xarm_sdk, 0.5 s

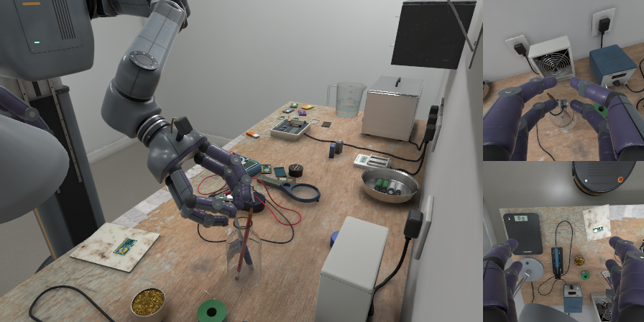R 536 -395 305, 0 0 -100, 0 100 0, 151, tips 22 -87 176, 22 87 176, -22 87 176, -22 -87 176. L 826 -179 192, 83 0 -56, -15 -96 -23, 20, tips 22 18 176, 22 -20 176, -22 -20 176, -22 22 176. Camera 1075 -550 515, -46 75 -47, 86 51 -2
right.set_servo_cartesian([535.9, -395.2, 304.6, -180.0, 0.0, 179.9])
right.set_gripper_position(850)
right.move_thumb(22.1, -87.4, 176.0)
right.move_index(22.1, 87.2, 176.1)
right.move_middle(-22.1, 87.2, 176.1)
right.move_ring(-22.1, -87.2, 176.1)
left.set_servo_cartesian([825.8, -178.6, 191.8, -157.9, -52.8, -26.7])
left.set_gripper_position(111)
left.move_thumb(22.1, 18.4, 175.8)
left.move_index(22.1, -20.5, 175.7)
left.move_middle(-22.1, -20.5, 175.7)
left.move_ring(-22.1, 21.6, 175.6)

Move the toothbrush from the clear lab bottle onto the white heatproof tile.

left.set_servo_cartesian([825.9, -178.4, 192.2, -158.0, -52.9, -26.7])
left.set_gripper_position(13)
left.move_thumb(22.1, 8.6, 175.9)
left.move_index(22.1, -12.0, 175.7)
left.move_middle(-22.1, -13.7, 175.7)
left.move_ring(-22.1, 14.1, 175.7)
